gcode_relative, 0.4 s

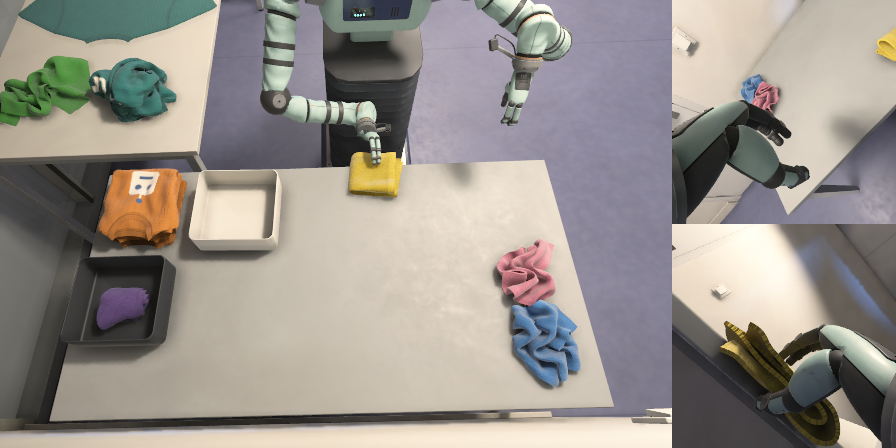R 462 -7 769, 92 7 -39, 39 3 92, 50, tips 13 8 105, 18 69 105, 4 72 105. L 446 311 961, -9 0 -100, -99 8 9, 39, tips 13 -14 104, 18 -65 105, 3 -65 105. Base. Camera 1140 -103 1797, -42 -2 -91, 1 100 -3

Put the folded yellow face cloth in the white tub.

T1 G91 G1 X-0.8 Y-0.3 Z8.8 A0.3 B0.5 C0.0 S40.1
T1 M100 (thumb) 0.1 1.1 0.0
T1 M100 (index) 0.0 -2.3 0.0
T1 M100 (middle) 0.0 -4.1 0.0
T2 G91 G1 X0.0 Y0.0 Z0.0 A0.0 B0.0 C0.0 S38.9
